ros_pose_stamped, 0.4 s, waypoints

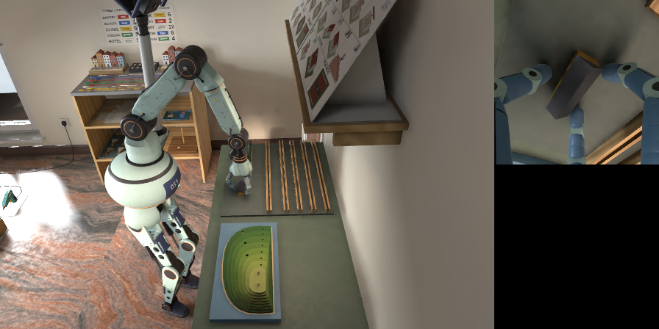R 414 36 869, 0 0 -100, 96 26 0, 60, tips 0 -38 146, 33 19 147, -33 19 147. Base. Camera 879 -1192 1909, -27 77 -57, 95 30 -6
pose: {position: {x: 0.4137, y: 0.0365, z: 0.8693}, orientation: {x: 0.607, y: 0.795, z: 0.001, w: 0.001}}
gripper: {position: 0.0599}
thumb: {thumb_x: 0.0000, thumb_y: -0.0378, thumb_z: 0.1465}
index: {index_x: 0.0330, index_y: 0.0190, index_z: 0.1467}
middle: {middle_x: -0.0328, middle_y: 0.0191, middle_z: 0.1469}
base: {forward: 0.0000, left: 0.0000, turn_left: 0.000}

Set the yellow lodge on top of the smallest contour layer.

pose: {position: {x: 0.4135, y: 0.0365, z: 0.8666}, orientation: {x: 0.612, y: 0.791, z: 0.001, w: -0.002}}
gripper: {position: 0.0499}
thumb: {thumb_x: 0.0000, thumb_y: -0.0327, thumb_z: 0.1464}
index: {index_x: 0.0280, index_y: 0.0160, index_z: 0.1467}
middle: {middle_x: -0.0278, middle_y: 0.0161, middle_z: 0.1469}
base: {forward: 0.0006, left: -0.0006, turn_left: 0.000}
